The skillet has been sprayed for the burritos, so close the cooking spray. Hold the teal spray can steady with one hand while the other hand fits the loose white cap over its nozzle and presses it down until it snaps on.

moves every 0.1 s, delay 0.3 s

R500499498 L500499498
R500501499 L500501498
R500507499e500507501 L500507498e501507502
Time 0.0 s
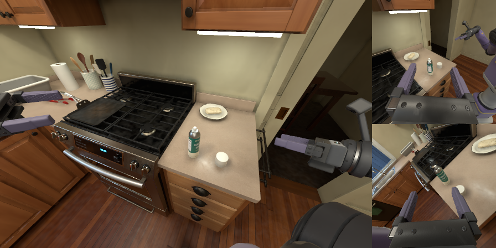C540 R561560310432529567572541556068e577581237 L438533307591507541540515410068e414561245

R500513499e501514501 L500514499e500515502
R500518499e501519501 L500519499e500520502
R500524499e498522500 L500523499e500523501
R500525498e497522499 L500525498e500524500
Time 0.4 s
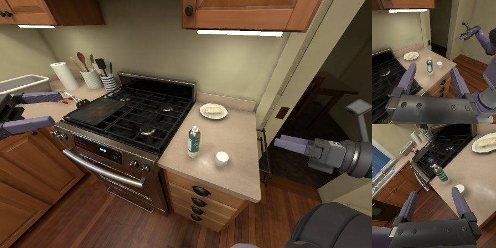C540 R561560310432529567572542556068e577581237 L438534307591507541540515410068e414561245

R500523498e498521500 L500524498e500523500
R500520498e499520501 L500521498e500521501
R500518499e501519502 L500518499e500519502
R500519499e500519501 L500519499e499520502
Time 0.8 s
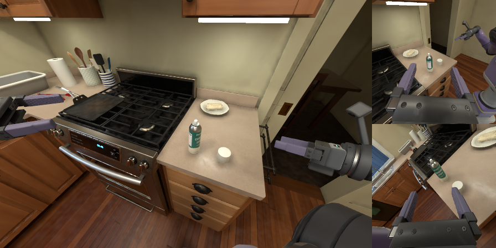C541 R561561309432529567572542556068e577580236 L438535306591507542540515410068e414561244

R500520499e500519501 L501519498e499520502
R500518498e500519501 L501518498e499520502
R500518498e501519502 L500518499e499520502
R500520499e500520502 L500520499e499521502
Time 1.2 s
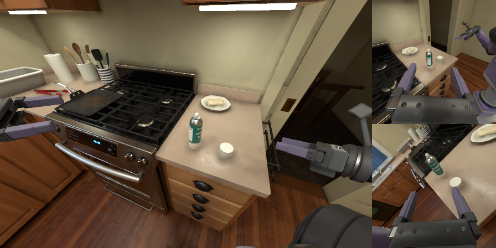C541 R561562308432529567572541556068e577580235 L438535306591507541540515410068e414562243

R500520499e500520501 L500520498e499521501
R500516498e501518502 L500516498e499519502
R500510498e503515503 L500510498e498514503
R500504499 Le499507502
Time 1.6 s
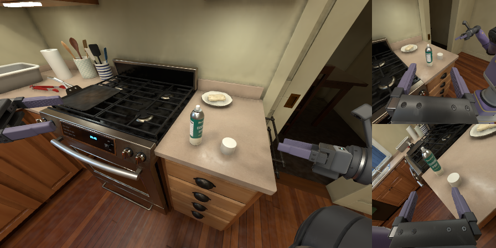C541 R562561307432529567572542556068e577580234 L439535305591507542540515410068e414562243

hold
hold
L500500498
hold
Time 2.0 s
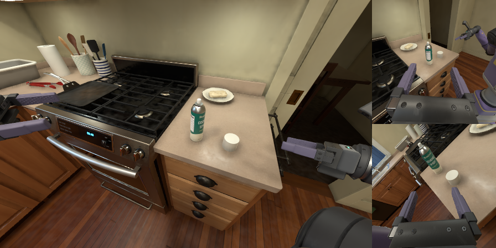C541 R562559306432529567572541556068e578580233 L439532304591507542540515410068e414562242

L501501499
R499502501500501498500 L506504501500498499500
R497506505499501496500 L512508505500495499500
R493511510498502493500 L520514510499492498500
R491514514497504490500 L528521515498489497500
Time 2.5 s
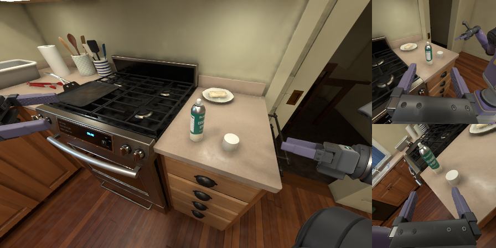C541 R562559306432529567572541556068e578580234 L439533304591507541540515410068e414562242

R490517517496505488500 L533525517498487497500
R489518518495505488500 L535526518498486497500
R489518517495505488500 L535526518498486496500
R490517517496505488500 L534526517498486496500
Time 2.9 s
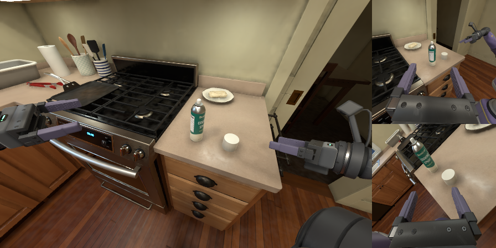C541 R559564311438538568578535552068e579579235 L448539309585505552551512415068e417570240

R489517517496504487500 L534526517498485497500
R489517517496504487500 L534526517498486497500e527520504
R489517517496505488500 L535526517498486496500e538524506
R490517517496505488500 L535526517498487496500e553528506
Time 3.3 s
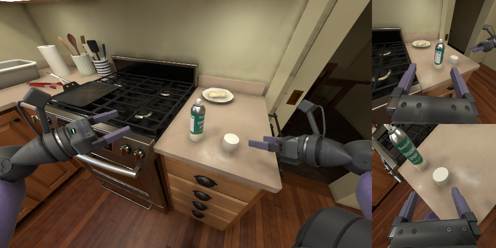C541 R554572319451553569587524544068e583577239 L463551317573503569568507427068e423579237

R490515515497504489500 L535526516499491498500e559524506
R492512512497504490500 L536527516499495499500e549513506
R494508508498503493500 L536526515
R496504504499501496500 L536526514
